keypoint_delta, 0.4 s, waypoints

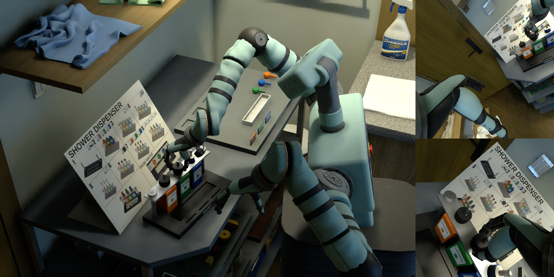R -117 1197 1402, 1 100 -1, -95 1 32, 28, tips 12 19 104, 20 59 105, 5 60 105. L 57 1015 1029, 0 100 0, 99 0 -15, 81, tips 13 10 103, 18 -89 104, 3 -90 105. Base. Camera 1329, -1 61 79, 100 2 0

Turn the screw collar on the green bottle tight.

R500500499496501484502500520t501497500i500504500m500504500 L499500501 B500500500
